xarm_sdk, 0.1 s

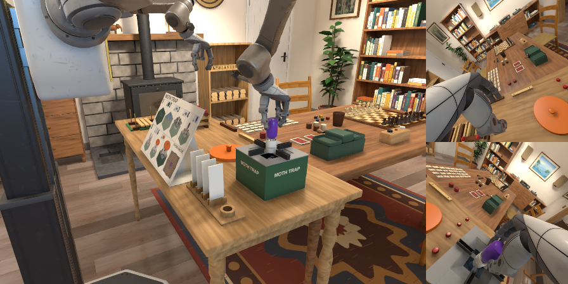R 612 -141 225, 1 0 -100, 99 14 0, 40, tips 14 22 134, 26 78 135, 7 79 135, -11 43 71. L 554 298 382, 0 0 -100, -97 -26 0, 47, tips 13 -19 134, 25 -82 135, 6 -82 135, -11 -44 71. Base. Camera 53 -857 487, 40 85 -34, 90 -43 -2
right.set_servo_cartesian([611.6, -141.0, 225.3, 179.7, 0.1, 98.3])
right.set_gripper_position(326)
right.move_thumb(14.0, 22.4, 133.7)
right.move_index(25.9, 77.9, 135.4)
right.move_middle(6.8, 78.9, 135.0)
right.move_ring(-10.9, 43.1, 71.4)
left.set_servo_cartesian([554.4, 297.6, 382.0, -179.8, -0.1, -75.2])
left.set_gripper_position(384)
left.move_thumb(13.4, -18.9, 133.7)
left.move_index(25.5, -82.0, 135.4)
left.move_middle(6.4, -82.1, 135.4)
left.move_ring(-10.7, -43.9, 70.8)
base.move(0.0, 0.0, 0.0)

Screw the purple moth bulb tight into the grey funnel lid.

right.set_servo_cartesian([611.4, -140.1, 225.4, 179.7, 0.0, 97.7])
right.set_gripper_position(278)
right.move_thumb(14.7, 24.4, 133.6)
right.move_index(25.8, 73.1, 135.4)
right.move_middle(6.8, 75.0, 135.0)
right.move_ring(-10.9, 43.1, 71.5)
left.set_servo_cartesian([554.6, 298.0, 381.8, -179.7, -0.1, -75.2])
left.set_gripper_position(387)
left.move_thumb(13.2, -18.5, 133.8)
left.move_index(25.6, -82.8, 135.3)
left.move_middle(6.9, -82.5, 135.1)
left.move_ring(-10.7, -43.8, 70.6)
base.move(0.0, -0.1, 0.0)
